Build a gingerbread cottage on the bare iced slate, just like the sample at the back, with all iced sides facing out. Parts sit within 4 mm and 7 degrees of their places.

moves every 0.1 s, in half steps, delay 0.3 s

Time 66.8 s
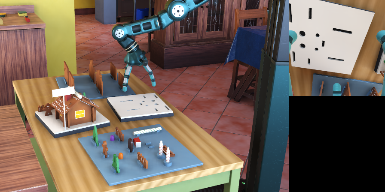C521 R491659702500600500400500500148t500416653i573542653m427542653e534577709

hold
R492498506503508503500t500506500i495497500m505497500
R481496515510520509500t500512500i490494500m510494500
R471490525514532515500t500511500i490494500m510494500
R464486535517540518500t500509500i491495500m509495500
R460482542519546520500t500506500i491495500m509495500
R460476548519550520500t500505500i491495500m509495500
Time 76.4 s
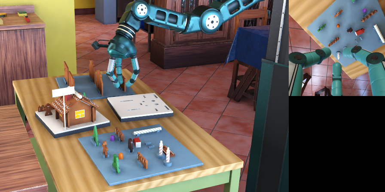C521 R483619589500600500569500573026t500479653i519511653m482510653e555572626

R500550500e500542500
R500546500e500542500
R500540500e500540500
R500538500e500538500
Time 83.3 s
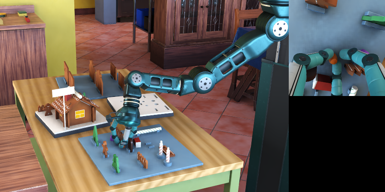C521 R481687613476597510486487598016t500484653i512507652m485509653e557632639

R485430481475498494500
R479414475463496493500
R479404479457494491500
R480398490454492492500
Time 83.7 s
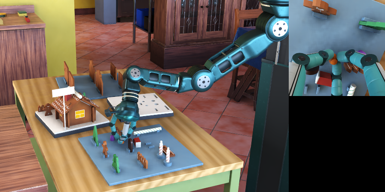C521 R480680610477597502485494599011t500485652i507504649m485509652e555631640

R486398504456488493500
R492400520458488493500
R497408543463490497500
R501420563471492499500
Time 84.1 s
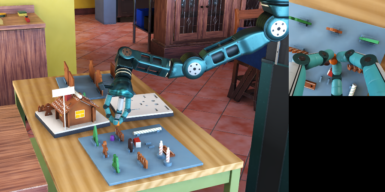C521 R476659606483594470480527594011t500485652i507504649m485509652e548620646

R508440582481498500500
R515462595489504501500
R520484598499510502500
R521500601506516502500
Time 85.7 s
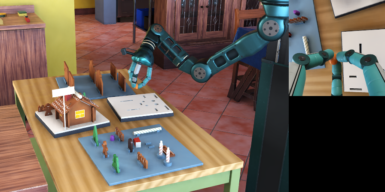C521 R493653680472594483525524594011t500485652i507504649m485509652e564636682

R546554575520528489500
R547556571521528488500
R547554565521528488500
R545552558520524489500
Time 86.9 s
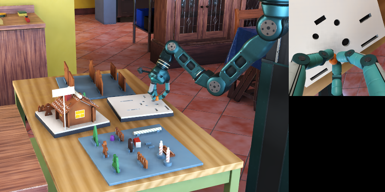C521 R516679715492597524566487574011t500484652i507504649m485509652e582651682

R498504499496500499500m509496496
R498512501490500499500m509496496
R498518501485500500500m509496496
R498518501484498499500m509496496
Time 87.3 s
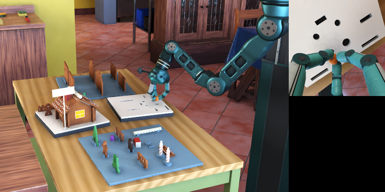C521 R516679715492597524566487574011t500484652i507504649m485509652e582651682

R500516500488498498500m509496496
R500510500m509496496
R500506500498500499500m509496496
R499502502m509496496
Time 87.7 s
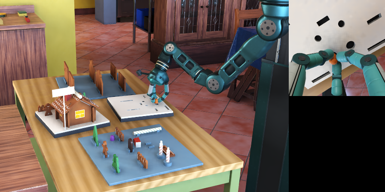C521 R516683715493599514566494575011t500484652i507504649m485508652e582650684

R501500502502500501500m509496496
R501500502504500499500m509496496
R500500500509500499500m509496496
R499500496518500497500m509496496
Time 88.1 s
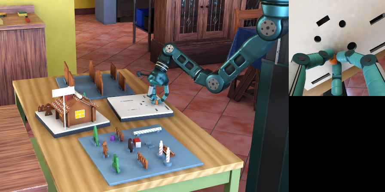C521 R516684715493599512565495575011t500484652i507504649m485508652e581649685

R498500493518500497500m509496496
R499498496511500499500m509496496
R501498498m509496496
Rm509496496
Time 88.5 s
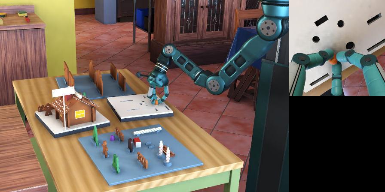C521 R516684715495598522565487575011t500484652i507504649m485508652e582650683

Rm509496496
Rm509496496
Rm509496496
Rt500503499m505498498
Rt500501500m501500500
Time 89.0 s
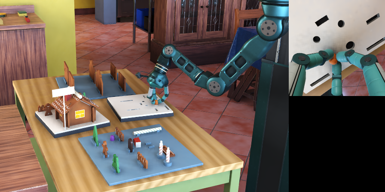C521 R516684715495597524565485574011t500484652i507504649m485508652e582651681

Rt500499500i501501500m499500500
Rt500498500i502501500m499501500
Rt500498499i503502500m498501499
Rt500497499i503502500m498501499
Rm497502500
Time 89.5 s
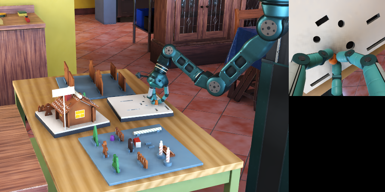C521 R516684715495597524565485574012t500483653i507504649m484509653e582651681

Rt500498500i504502501m499501500
Ri505503502
Ri506503503
hold
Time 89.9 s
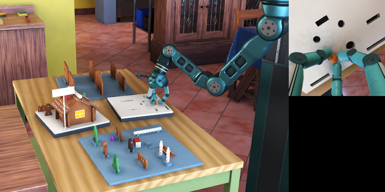C521 R516684715495597524565485574018t500480652i510506649m482510652e582651681

Ri503502502
Ri502501501
R501490496t500499500i502501500
R502470492
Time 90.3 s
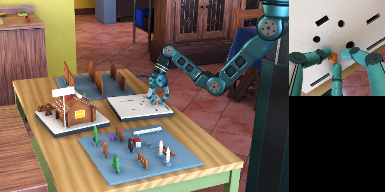C521 R516684715495597524565485574024t500479652i516509651m481511652e582651681

R497462476498502499500i501501500
R485468454498504499500
R473478433496506501500
R462484419491510501500
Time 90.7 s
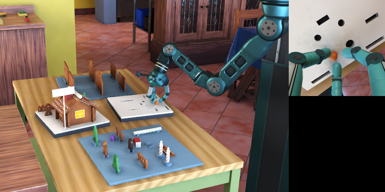C521 R516681714495597524565485574026t500479652i518510652m481511652e581651681

R458488412489514501500
R459490410489516503500
R459492410491514503500
R459494410491514503500
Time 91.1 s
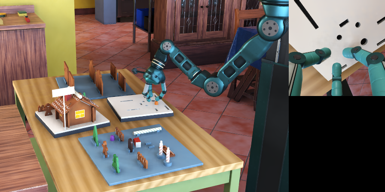C521 R510676700495598521569488571026t500479652i518511652m481511652e577650677

R457496409489516503500
R457498409488516505500
R459498410488516505500
R459500410488514505500
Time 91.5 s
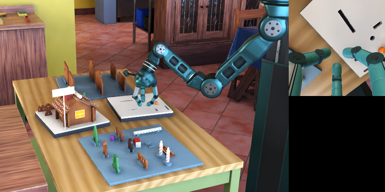C521 R501674680496599514577494564026t500479652i518511652m481511652e572648669

R459502410489514503500
R457502409489514503500
R458504412491514503500
R461508417491512503500
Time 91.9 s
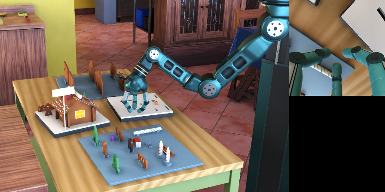C521 R491674660495600506584502554026t500479652i518511652m481511652e568646660

R467510429493510504500
R476510449495506503500
R486508471
hold
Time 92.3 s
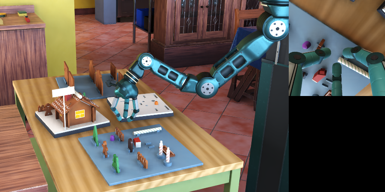C521 R482675641494600499589506545026t500479652i518511652m481511652e563642652

R500500500499500502500
hold
hold
R500518500
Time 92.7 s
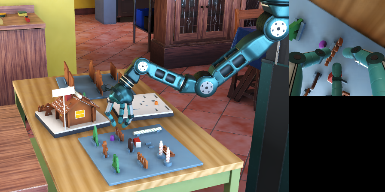C521 R478676633493600497590508542026t500479652i518511652m481511652e561640649

R500538500
R502544501
R502536501
R502522501
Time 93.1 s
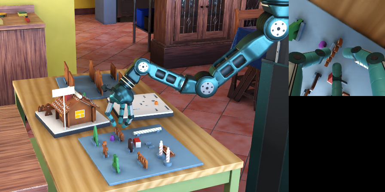C521 R478678633492600497590509542026t500479652i518511652m481511652e562640649

hold
hold
hold
Rt500504500i496498500m504498500
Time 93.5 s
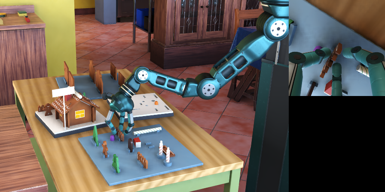C521 R479686633492600497590508542026t500479652i518511652m481511652e564642649

hold
R500500500t500504500m504498500
Rt500504500i496498500m504498500
Rt500504500i496498500m504498500
Rt500504500i496498500m504498500
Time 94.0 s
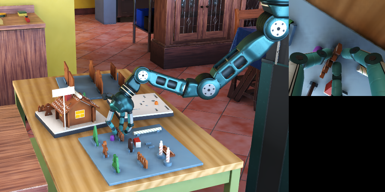C521 R479686633492600497590509542020t500482652i515509652m484509652e564642649

Rt500505500i496498500m504498500
Rt500499500i496497500m502499500
Rt500501499i499499499
Rt500505497i494497496m506497496
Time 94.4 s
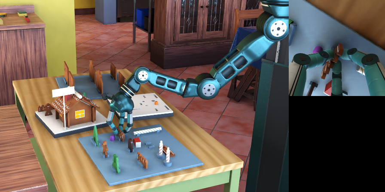C521 R479686633492600497590509542012t500485653i512507653m488507653e564642649

Rt500511495i491495494m511494494
Rt500513494i488493493m513492492
R500490500i488493493
R499472502
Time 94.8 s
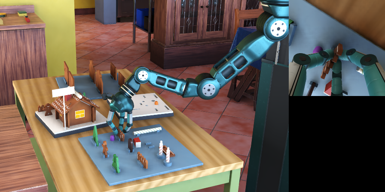C521 R479686633492600497590509542008t500486652i510506652m490506652e564642649

R505464518
R516472549500502500500
R527484575
R531486589500502500500
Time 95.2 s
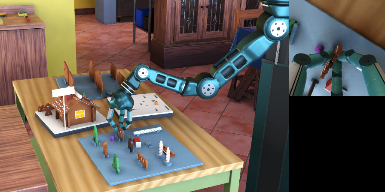C521 R479682634492600497590509542004t500486652i507504650m493504651e563642649

R533488596
R533492598501502498500
R533494598501504498500
R534494600
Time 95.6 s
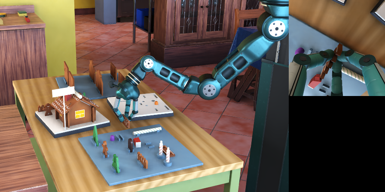C521 R484678651491600497591509541004t500486652i507504650m493504651e567645656

R535494599500502500500
R533494598500502500500
R535498599501504498500
R533498598
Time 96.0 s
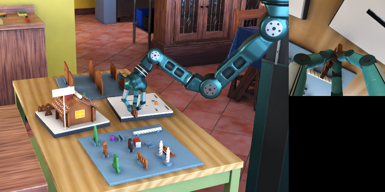C521 R492676673492600497592509539004t500486652i507504650m493504651e571648666

R533498598500504500500
R534498600
R534498600500502500500
R533500598501502498500
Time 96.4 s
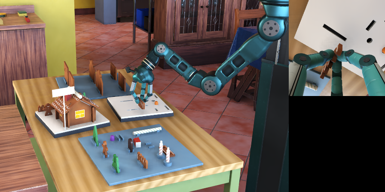C521 R500676694492600497593509537004t500486652i507504650m493504651e575648676

R533502598501504498500
R535502599
R533506596500502500500
R531506591
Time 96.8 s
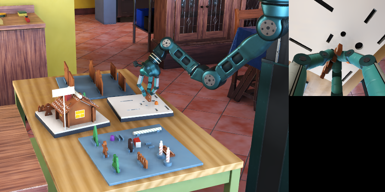C521 R507676716492600497593509535004t500486652i507504650m493504651e577646687

R528508580502502501500
R520508556
R511506533
R504502514
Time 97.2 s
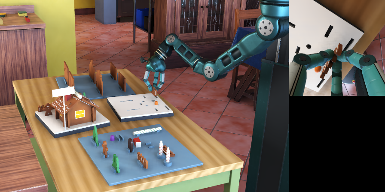C521 R514677737492600497594509533004t500486653i507504650m493504651e580640698

hold
hold
hold
hold
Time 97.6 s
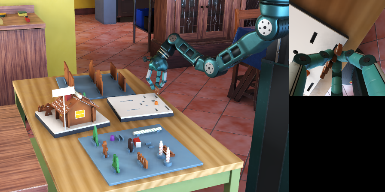C521 R517678743492600497594509533004t500486653i507504650m493504651e581638703

R502506501501500511500t500511495i491495495
R504512501500500519500i492495495m508495495
R506514500502500521500
R504512501502500520500t500510495i493496495m507496495
R502510501501500511500i493496496m507496496
R500508500
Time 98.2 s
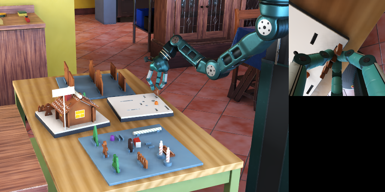C521 R517679743485599498593515533004t500485653i507504650m493504651e584641702

R500506500t500510496
R504504501
R506502500
hold
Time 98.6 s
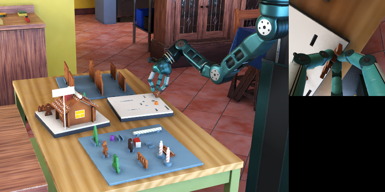C521 R517682744476597499591523533004t500485653i507504650m493504651e587644700

R501502496499500496500
R500504494497500489500
R495504496496500478500
R492504500498500474500
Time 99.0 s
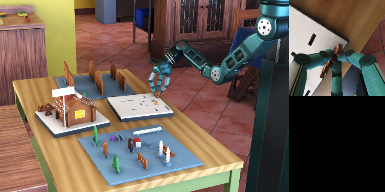C521 R518682744476597499591523533004t500485653i507504651m493504651e588645700

R492506500499500483500
R496506501
hold
R500500500
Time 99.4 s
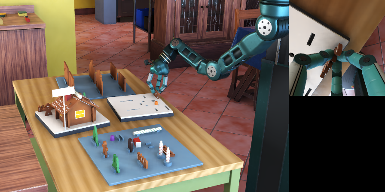C521 R517683743489599497594511533004t500485653i507504651m493504651e583640702

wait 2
Rt500508496i495497497m505497497
Rt500503497i501501499m499501499
Rt500497499i508505501m492505501
Rt500495500i510506502m490506502
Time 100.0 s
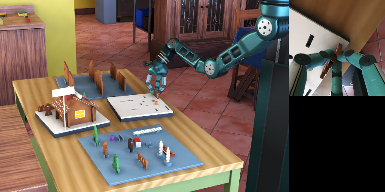C521 R517684743492600497594509533004t500485653i507504651m493504651e581639702

Rt500495500i511506502m489506502
Ri506503501m494503501
Rt500499500i502501501m498501501
hold
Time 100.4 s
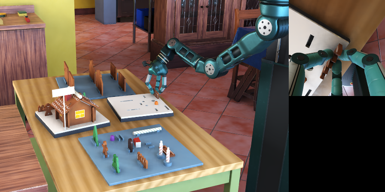C521 R516684743492600497594509533015t500483652i513507651m487507651e581639702

hold
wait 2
R500478500t500498500i501501500m499501500
R498458499
R495446488t500499500
